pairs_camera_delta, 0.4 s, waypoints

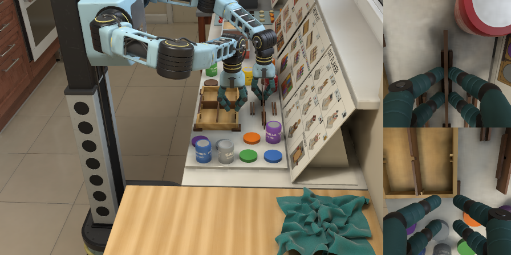R 139 -77 1594, 5 84 54, 99 1 -12, 13, tips 19 -15 131, 19 15 131, -19 15 131, -19 -15 131. L 273 -127 1789, 6 84 53, 99 1 -12, 1, tips 19 7 132, 19 -10 132, -19 -9 132, -19 8 132. Base. Camera 1673, -5 -84 -54

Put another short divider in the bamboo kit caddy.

R: position x=+38 y=+19 z=-13 rotation rx=-0.1 ry=+0.1 rz=-0.2 grip=+1 thumb thumb_x=+0 thumb_y=+0 thumb_z=+0 index index_x=+0 index_y=-1 index_z=+0 middle middle_x=+0 middle_y=-1 middle_z=+0 ring ring_x=+0 ring_y=+0 ring_z=+0 | L: position x=-2 y=-19 z=-12 rotation rx=+0.2 ry=+0.3 rz=+0.4 grip=-1 thumb thumb_x=+0 thumb_y=-18 thumb_z=-10 index index_x=+0 index_y=+24 index_z=-14 middle middle_x=+0 middle_y=+23 middle_z=-14 ring ring_x=+0 ring_y=-23 ring_z=-14 | base forward=+0 left=+0 turn_left=+0.0
